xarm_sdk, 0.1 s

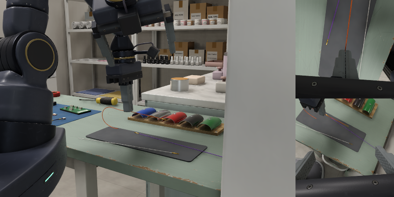R 332 163 250, 8 63 -77, 97 13 21, 110. L 256 353 92, 7 -2 -100, -28 -96 0, 0. Base. Camera 443 -389 279, -17 96 -21, 98 17 -1
right.set_servo_cartesian([331.8, 163.0, 249.6, 165.1, -36.8, 106.5])
right.set_gripper_position(850)
left.set_servo_cartesian([256.1, 353.2, 92.5, -179.8, -4.3, -16.5])
left.set_gripper_position(0)
base.move(0.0, 0.0, 0.0)

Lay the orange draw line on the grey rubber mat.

right.set_servo_cartesian([331.8, 163.0, 249.6, 165.2, -36.8, 106.5])
left.set_servo_cartesian([252.7, 343.4, 75.7, -180.1, -3.8, -17.0])
